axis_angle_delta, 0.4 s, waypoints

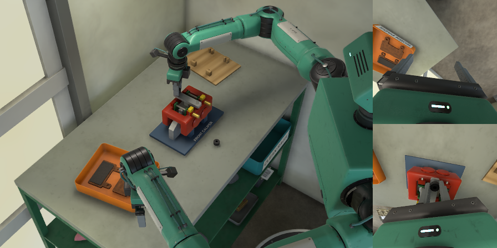R 544 -477 171, 0 0 -100, -29 -96 0, 23. L 653 45 202, 0 0 -100, 0 100 0, 110. Base. Camera 545 810 1415, -2 -67 -74, -100 3 0

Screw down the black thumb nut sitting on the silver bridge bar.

right position: 0.0 0.0 0.1; rotation: 0.00 0.00 -1.00 51.3; gripper: 0.0
left position: 0.0 0.0 0.0; rotation: -0.87 0.50 0.03 0.1
base: 0.0 0.0 0.0
